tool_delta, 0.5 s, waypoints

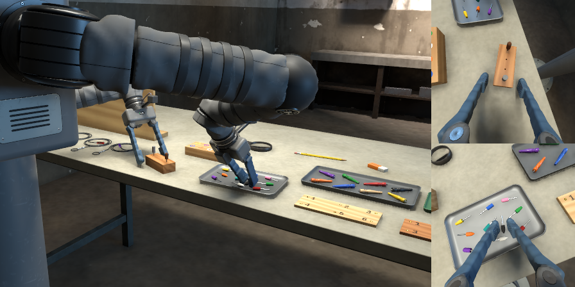R 100 452 1122, 40 82 41, 71 0 -70, 18. L -190 450 1292, 35 82 -45, -79 0 -61, 71. Camera 1275, 1 30 95, 100 -2 0

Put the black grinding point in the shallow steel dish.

R512500426500500501540 L512500425500500500500
